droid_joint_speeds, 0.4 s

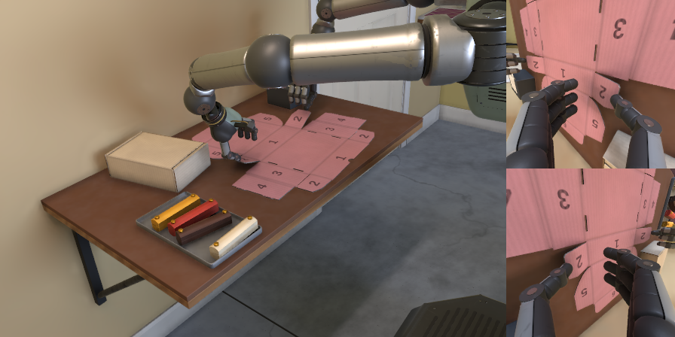R joints 86 23 -104 42 -62 44 24, 690 -149 75, -3 61 -79, -5 79 61, 48, tips 0 -37 146, 23 28 146, 0 28 146, -23 28 146. L joints 90 32 -111 59 -47 41 43, 679 170 72, 2 -60 -80, -6 79 -61, 50, tips 0 40 147, 23 -28 147, 0 -28 147, -23 -28 147. Torso joints 657. Base. Camera -146 1100 695, 57 -66 -49, -79 -61 -8

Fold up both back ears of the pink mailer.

[0.05, -0.01, 0.15, 0.16, -0.06, -0.15, 0.14, 0.71, 0.000, 0.012, -0.001, 0.000, 0.000, 0.000, 0.000, 0.000, 0.000, 0.000, 0.000, 0.000, 0.07, -0.06, 0.08, 0.07, -0.07, -0.07, 0.11, 0.72, 0.000, -0.021, -0.005, 0.000, 0.000, 0.000, 0.000, 0.000, 0.000, 0.000, 0.000, 0.000, -0.001, 0.000, 0.000, 0.002]
